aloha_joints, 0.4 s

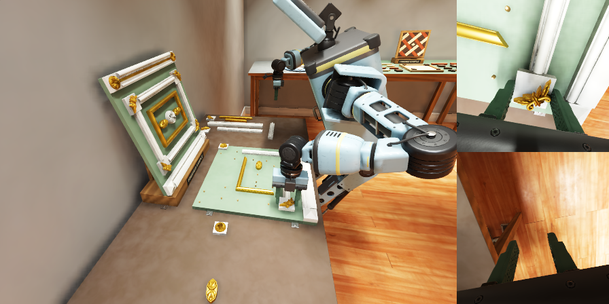R joints 86 102 -74 132 85 -76 30, 299 -452 98, 0 0 -100, 3 -100 0, 44. L joints 120 115 -116 137 -111 79 115, 227 483 45, 0 7 -100, -100 0 0, 53. Torso joints 421. Base. Camera 285 1068 623, 20 -82 -54, -98 -21 -5
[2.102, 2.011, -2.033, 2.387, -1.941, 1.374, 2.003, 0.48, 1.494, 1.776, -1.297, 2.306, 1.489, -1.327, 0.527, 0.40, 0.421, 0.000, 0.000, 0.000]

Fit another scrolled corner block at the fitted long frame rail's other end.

[2.091, 1.998, -2.059, 2.374, -1.961, 1.343, 2.012, 0.39, 1.495, 1.774, -1.296, 2.306, 1.489, -1.329, 0.528, 0.40, 0.421, 0.000, 0.000, 0.000]
